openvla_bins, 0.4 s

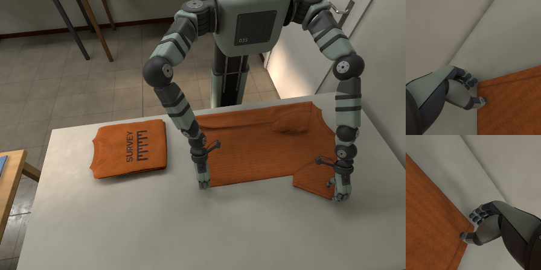R 12 194 935, 3 55 84, 15 82 -55, 37, tips 12 14 104, 17 64 105, 3 65 106, -10 65 102. L 528 234 900, 1 53 85, -16 -83 53, 37, tips 12 -15 105, 18 -64 105, 3 -64 105, -11 -65 102. Base. Camera 1701, -2 -54 -84

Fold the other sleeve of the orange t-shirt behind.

128 129 132 128 128 128 117 128 128 128 128 128 128 128 128 128 128 128 128 128 129 132 128 128 128 117 128 128 128 128 128 128 128 128 128 128 128 128 128 128 128
